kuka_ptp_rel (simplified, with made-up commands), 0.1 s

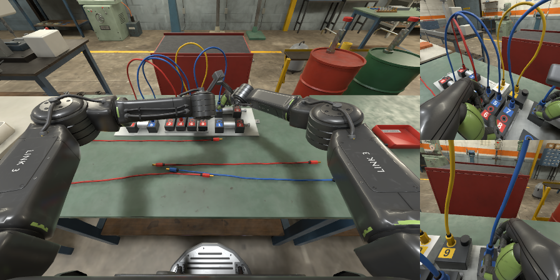R joints 85 13 -105 49 -112 27 -99, 739 -41 57, 20 51 -84, 96 -26 7, 11, tips 18 28 107, 17 65 108, 7 44 69, -10 41 61, -22 40 55. L joints 87 18 -93 96 35 -94 143, 598 45 135, 49 -27 -83, -57 -82 -7, 13, tips 17 -27 106, 17 -67 108, 6 -43 74, -10 -40 66, -21 -39 60. Torso joints 409. Base. Head 0 49. Camera 103 0 525, 66 0 -75, 0 -100 0

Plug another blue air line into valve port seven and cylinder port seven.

R: PTP_REL {A1 0.36, A2 0.20, A3 0.06, A4 0.45, A5 0.04, A6 0.34, A7 0.09}
R: GRIP(10.4)
R: SET_ring({ring_x 0.0, ring_y 0.9, ring_z 1.6})
R: SET_little({little_x 0.4, little_y -0.8, little_z 1.4})
L: GRIP(12.5)
